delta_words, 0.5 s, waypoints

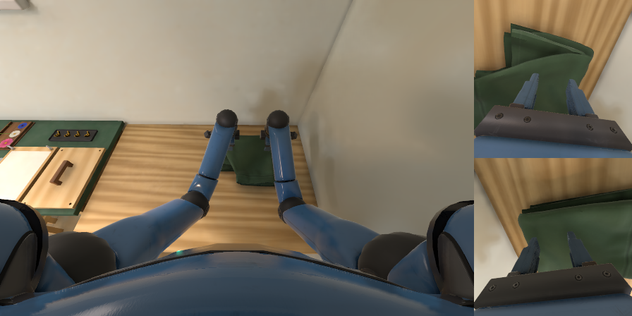R 148 648 500, 0 96 28, -2 28 -96, 51. L -34 648 502, 1 96 28, 1 -28 96, 51. Base. Head 0 57. Camera 1607, 0 84 54, 100 0 0

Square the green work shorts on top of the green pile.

R right 10 up 6 near 103 tipaway 5 close 10 L right 15 up 6 near 104 tipaway 5 close 9 B500500500
